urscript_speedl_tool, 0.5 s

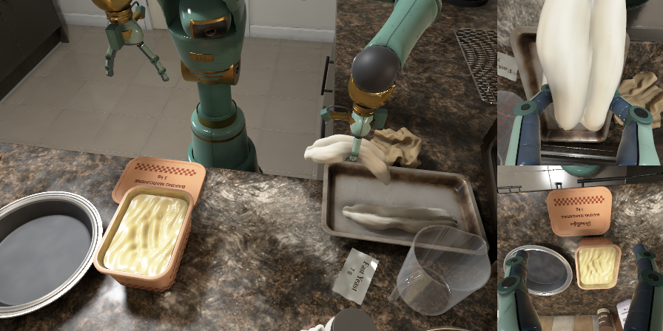R -196 348 525, 0 100 0, 99 0 -17, 83, tips 0 -50 96, 0 49 97. L 178 475 457, 0 100 0, 21 0 98, 19, tips 0 17 97, 0 -13 97. Camera 612, -2 74 67, 100 2 0

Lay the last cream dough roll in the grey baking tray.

speedl(in_tool([0.000, 0.000, 0.000, 0.00, 0.00, 0.00]), a=5) # right
rq_move(0) # right
set_thumb([0.000, 0.000, 0.000]) # right
set_index([0.000, 0.000, 0.000]) # right
speedl(in_tool([-0.180, 0.047, 0.029, 0.01, -0.01, -0.05]), a=5) # left
rq_move(241) # left
set_thumb([0.000, 0.003, 0.000]) # left
set_index([0.000, -0.005, 0.002]) # left
